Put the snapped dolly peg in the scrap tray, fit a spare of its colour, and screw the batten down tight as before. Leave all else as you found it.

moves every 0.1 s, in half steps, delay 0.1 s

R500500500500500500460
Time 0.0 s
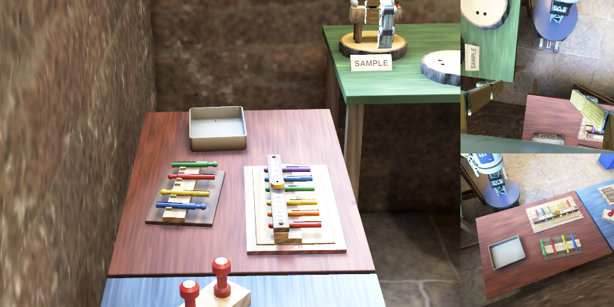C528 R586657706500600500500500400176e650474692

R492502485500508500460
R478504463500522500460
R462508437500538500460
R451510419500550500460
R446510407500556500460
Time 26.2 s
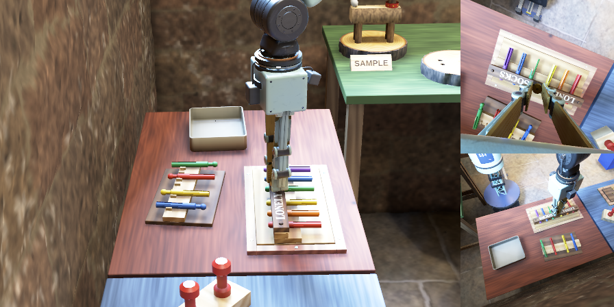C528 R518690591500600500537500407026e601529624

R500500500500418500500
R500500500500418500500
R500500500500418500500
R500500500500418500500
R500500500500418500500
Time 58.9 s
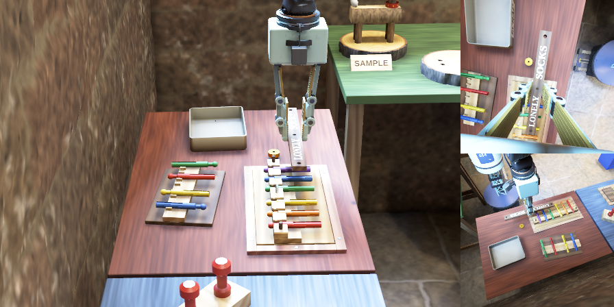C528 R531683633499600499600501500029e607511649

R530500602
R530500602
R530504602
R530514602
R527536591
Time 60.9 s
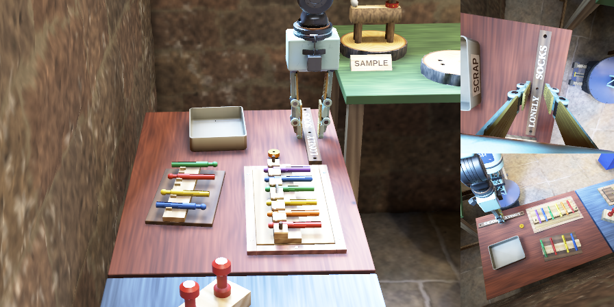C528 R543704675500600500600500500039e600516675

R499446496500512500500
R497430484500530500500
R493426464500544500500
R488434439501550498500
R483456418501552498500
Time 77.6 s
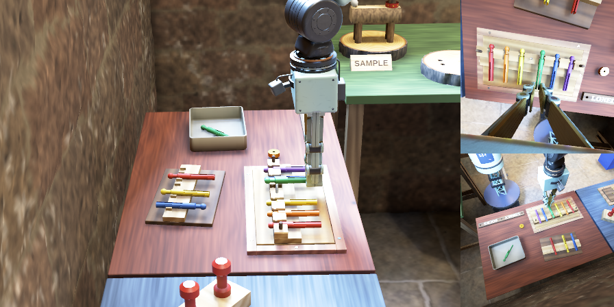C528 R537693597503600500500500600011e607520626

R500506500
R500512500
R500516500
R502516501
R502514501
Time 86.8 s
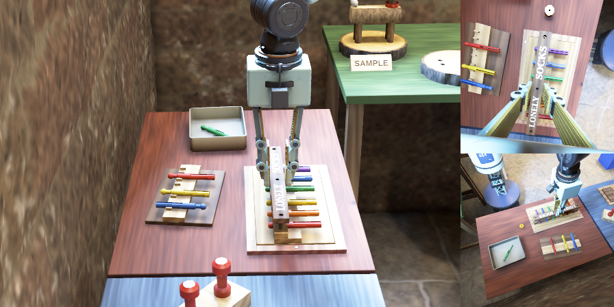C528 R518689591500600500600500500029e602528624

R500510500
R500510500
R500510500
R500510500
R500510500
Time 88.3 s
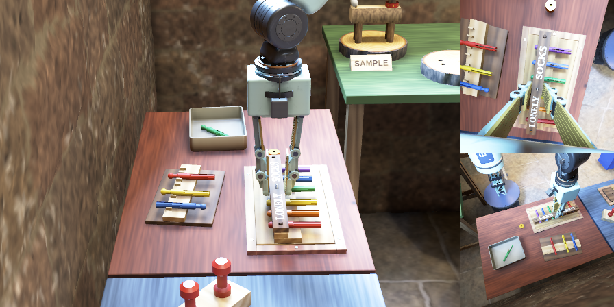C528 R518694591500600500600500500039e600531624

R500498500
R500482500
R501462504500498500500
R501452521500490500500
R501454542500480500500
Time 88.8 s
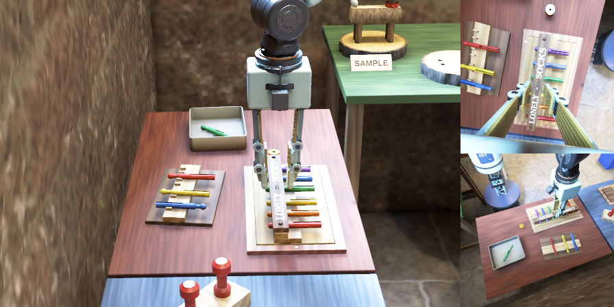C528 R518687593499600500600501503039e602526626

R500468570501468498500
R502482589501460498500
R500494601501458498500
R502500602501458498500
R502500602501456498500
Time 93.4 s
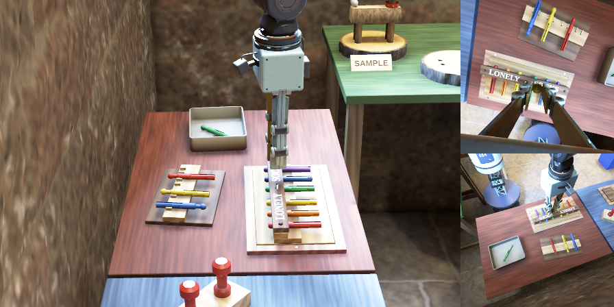C528 R518683598500600501485499599026e603523630

R498520461
R499512483
R499506496498500499500
hold
hold
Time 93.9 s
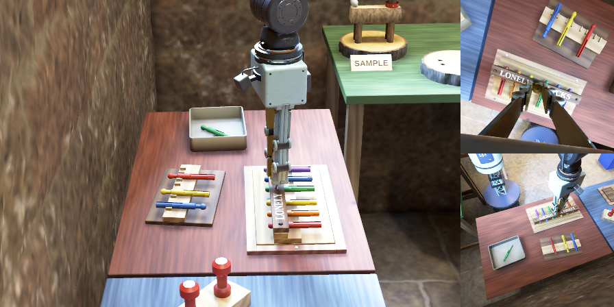C528 R518687591500600500479500598026e602527625

R500504500
R500508500
R500512500
R502510501
R500510500499500502500
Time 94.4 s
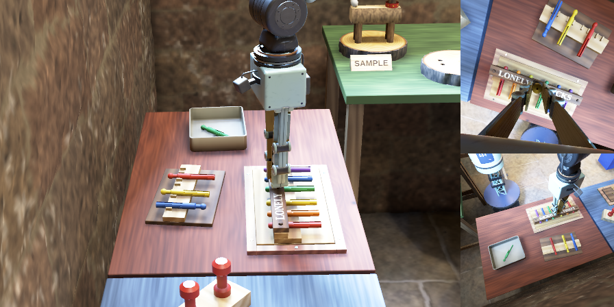C528 R518689591501600500479500598026e602528625

R500510500
hold
hold
R500502500500534500500
R500502500500568500500
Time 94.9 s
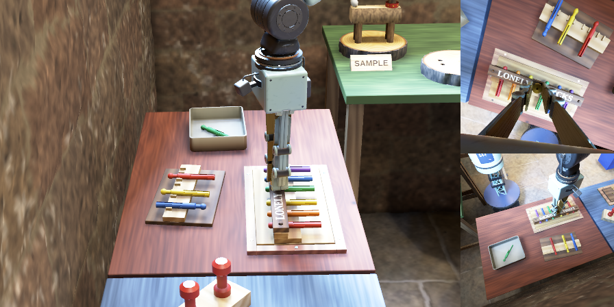C528 R518690591500600500482500598026e601528624

R500502500500584500500
R500502500500584500500
R500502500500584500500
R500502500500582500500
R500502500500584500500
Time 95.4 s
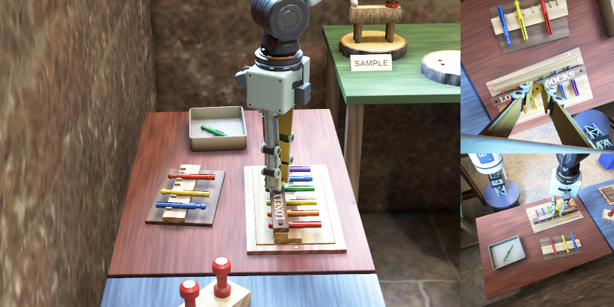C528 R518690591500600500555500584026e602528624

R500502500500582500500
R500502500500582500500
R500502500500584500500
R500502500500584500500
R500502500500582500500
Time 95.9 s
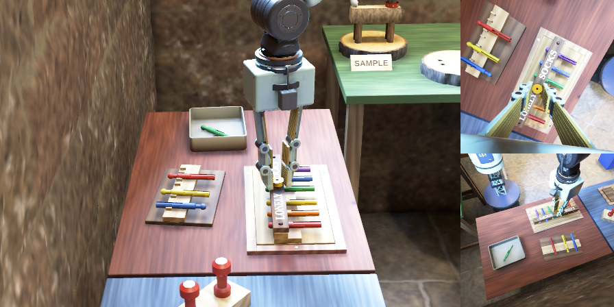C528 R518690591500600500599500513026e601529624

R500502500500580500500
R502502501498582499500
R502502501498582499500
R502502501500582500500
R500502500500582500500
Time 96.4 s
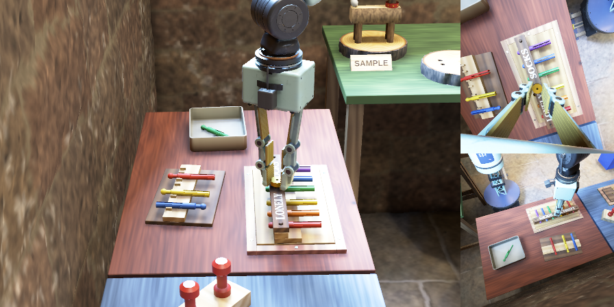C528 R518690591500600500581500441026e602528624

R500502500500582500500
R500502500500582500500
R500502500500584500500
R500502500498582499500
R500502500500582500500
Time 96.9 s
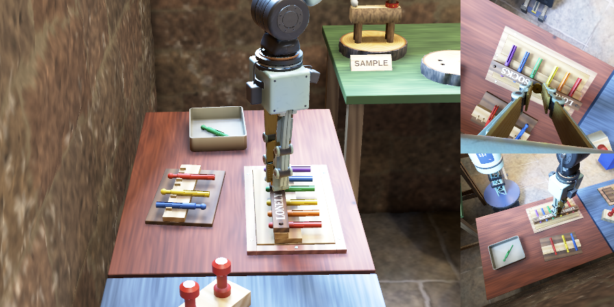C528 R518690591500600500524500403026e602528624

R500502500500582500500
R500502500498582499500
R500502500498582499500
R500502500500582500500
R501502498500582500500
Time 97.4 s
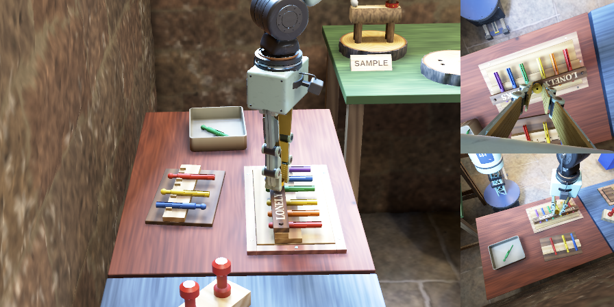C528 R518690591500600500450500414026e601529624

R501502498498582499500
R500502500498582499500
R500502500500584500500
R500502500500582500500
R501502498500582500500
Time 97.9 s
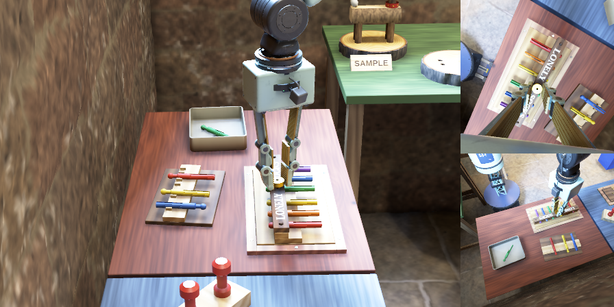C528 R518690591500600500402500481026e601529624

R501502498500582500500
R501500498500582500500
R500500500500582500500
R498500499500582500500
R498500499499582502500
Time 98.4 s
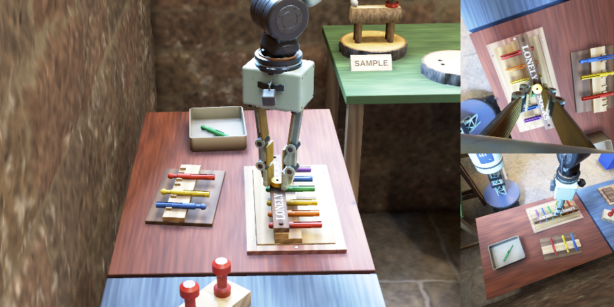C528 R518690591500600500412500548026e601529624

R498500499499582502500
R500500500500562500500
R500500500500528500500
hold
hold
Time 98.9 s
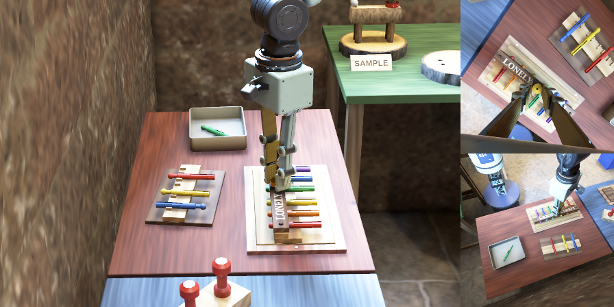C528 R518690591500600500447500585026e601529624

R500500500500498500510
R500500500500490500509
R500500500500462500500
R500500500500434500500
R500500500500420500500
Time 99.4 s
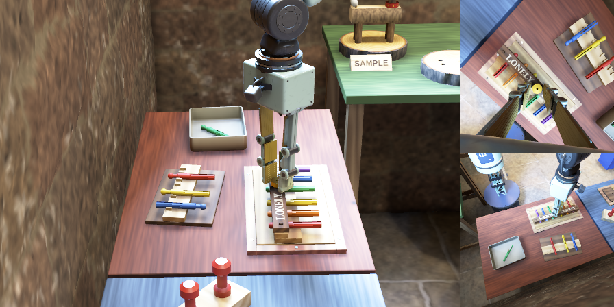C528 R518690591500600500432500573035e601529624

R500500500500418500500
R500500500500418500500
R500500500500418500500
R500500500500418500500
R500500500500418500500
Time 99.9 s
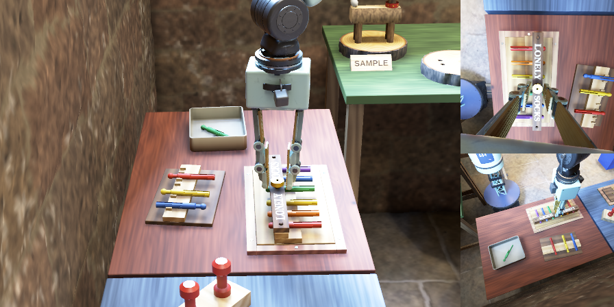C528 R518690591500600500400500505035e601529624

R498500499500418500500
R498500499500418500500
R500500500500418500500
R502500501500420500500
R500500500500420500500
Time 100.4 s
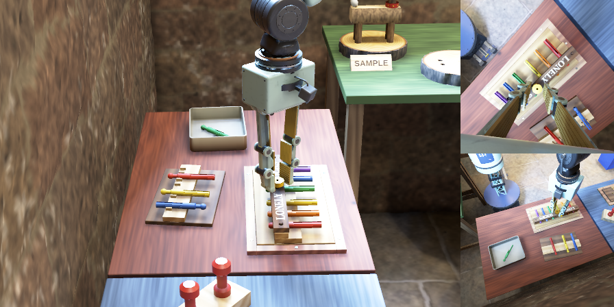C528 R518690591500600500430500429035e601529624

R500500500500418500500
R500500500500418500500
R500500500500418500500
R500500500500418500500
R500500500500418500500
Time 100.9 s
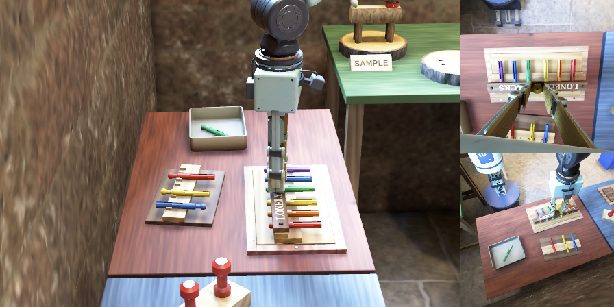C528 R518690591500600500492500400035e601529624

R500500500500418500500
R500500500500418500500
R500500500500418500500
R500500500500418500500
R500500500500420500500
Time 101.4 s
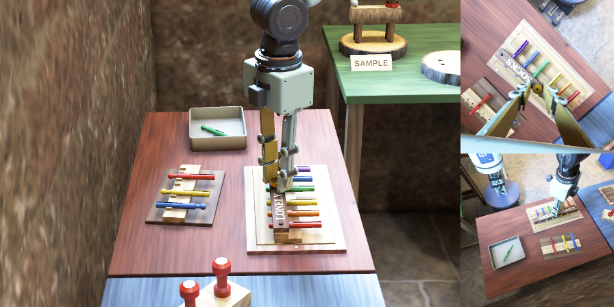C528 R518690591500600500564500423035e601529624

R500500500500420500500
R500500500500418500500
R500500500500418500500
R500500500500418500500
R500500500500418500500
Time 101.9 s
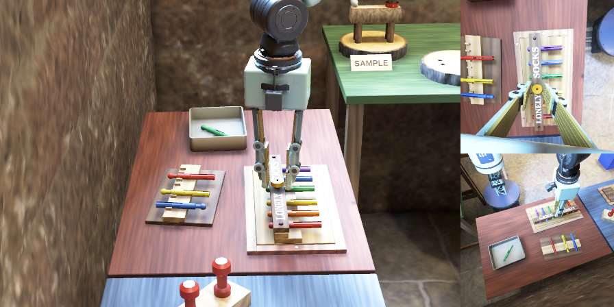C528 R518690591500600500599500489035e601529624

R500500500499418502500
R500500500500418500500
R500500500500418500500
R498500499500420500500
R500500500500420500500
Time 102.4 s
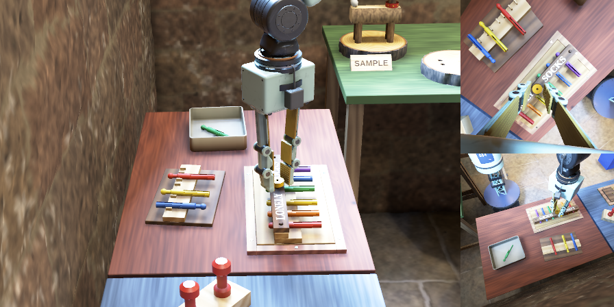C528 R518690591500600500574500567035e601529624

R500500500500418500500
R500500500500418500500
R500500500500418500500
R500500500500418500500
R500500500500418500500
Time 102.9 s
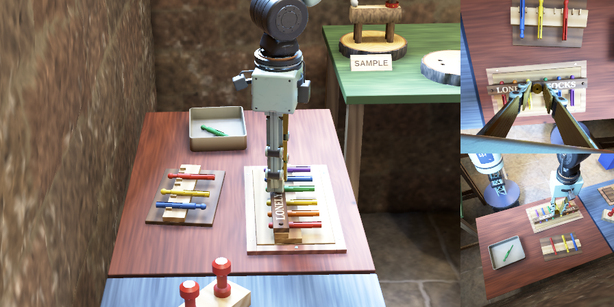C528 R518690591500600500507500600035e601529624

R500500500500438500500
R500500500500472500500
hold
hold
R500500500500502500487
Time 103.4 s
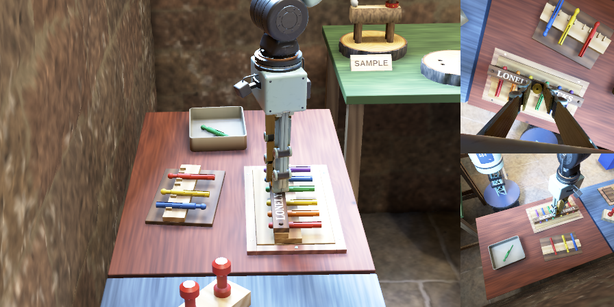C528 R518690591500600500479500598035e601529624

R500500500500504500500
R500500500500510500500
R500500500500536500500
R500500500500566500500
R500500500500582500500
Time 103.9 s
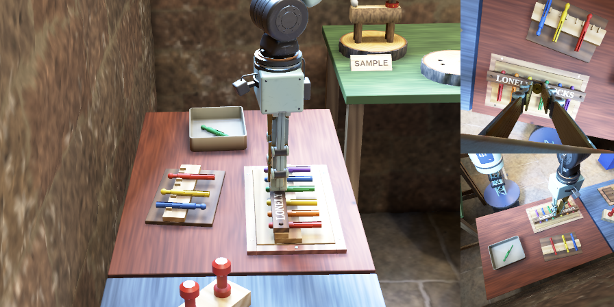C528 R518690591500600500498500600026e601529624

R500500500500582500496
R500500500500582500500
R500500500500582500500
R500500500500582500500
R500500500500582500500
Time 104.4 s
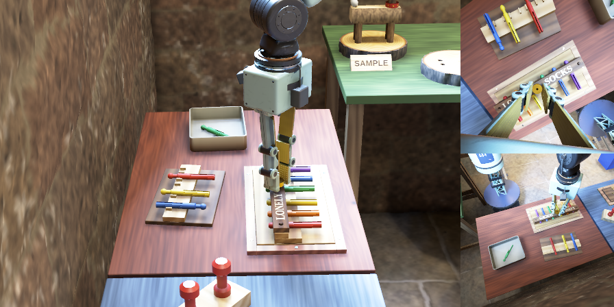C528 R518690591500600500568500573026e601529624

R500500500500582500500
R500500500500582500500
R500500500500582500500
R500500500500582500500
R500500500500582500500
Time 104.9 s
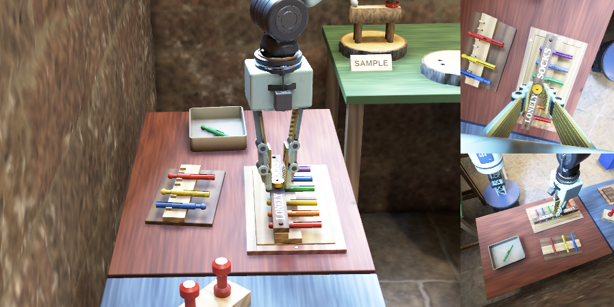C528 R518690591500600500600500497026e601529624

R500500500500582500500
R500500500500582500500
R500500500500582500500
R500498500500582500500
R500498500500582500500
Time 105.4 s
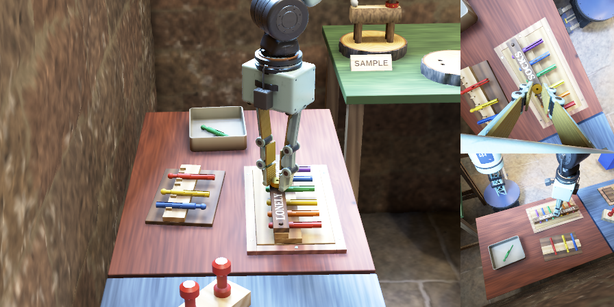C528 R518690591500600500575500434026e601529624

R500498500500582500500
R500498500500582500500
R500498500500582500500
R500498500500582500500
R500498500500582500500
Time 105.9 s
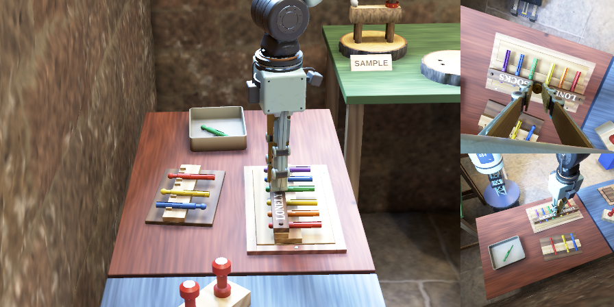C528 R518690591500600500500500400026e601529624

R500498500500582500500
R500498500500582500500
R500498500500582500500
R500498500500582500500
R500498500498582499500
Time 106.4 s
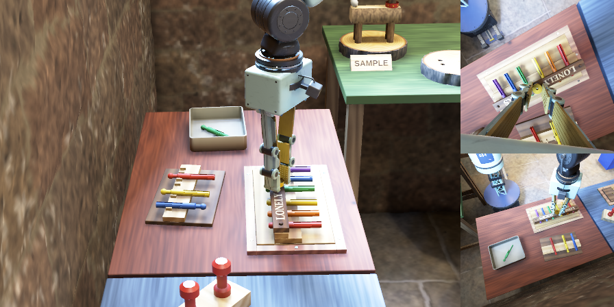C528 R518690591500600500436500423026e601529624

R500498500500582500500
R500498500500582500500
R500498500500582500500
R500498500498580499500
R500498500500580500500
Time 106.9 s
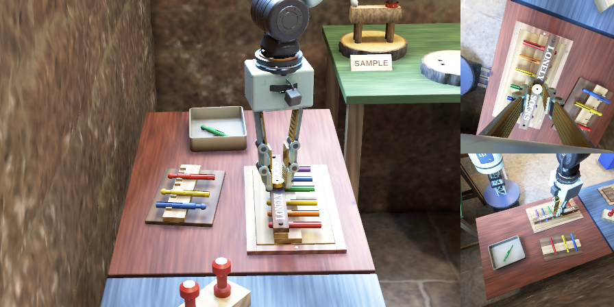C528 R518690591500600500401500489026e601529624

R500498500500582500500
R500498500500582500500
R500498500498582499500
R500498500500582500500
R500498500500582500500
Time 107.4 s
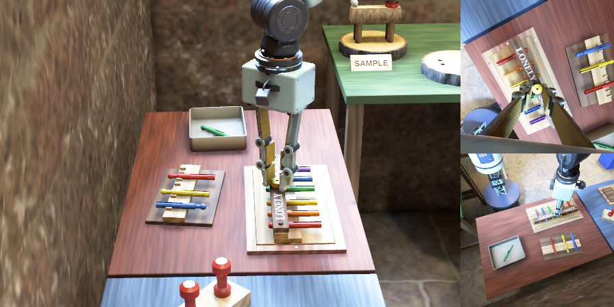C528 R518690591500600500421500561026e601529624

R500498500500562500500
R500498500498528499500
hold
R500498500500500500500
hold
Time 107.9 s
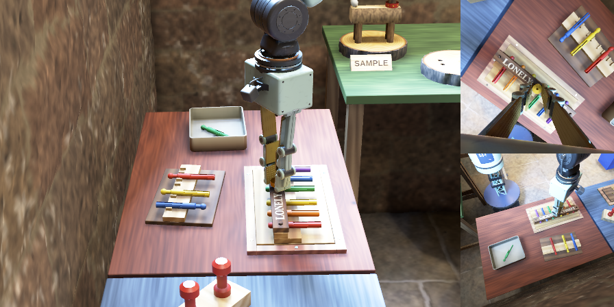C528 R518690591500600500447500585026e601529624

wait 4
R500496500
hold
hold
R500496500500498500510
R500496500500490500509
